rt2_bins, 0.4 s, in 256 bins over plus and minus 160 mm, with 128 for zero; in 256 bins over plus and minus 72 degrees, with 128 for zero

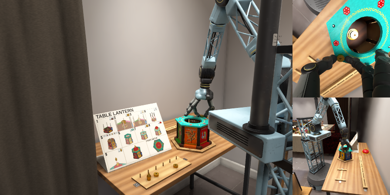R 605 2 975, 3 5 -100, 34 94 6, 23, tips 0 -25 175, 30 108 170, 0 21 177, -30 96 176. Base. Camera -551 699 1377, 94 -26 -21, -27 -96 -2

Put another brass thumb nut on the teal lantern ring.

0 128 127 133 128 128 128 209 128 128 128 128 128 128 128 128 128 128 128 128 128 128 128
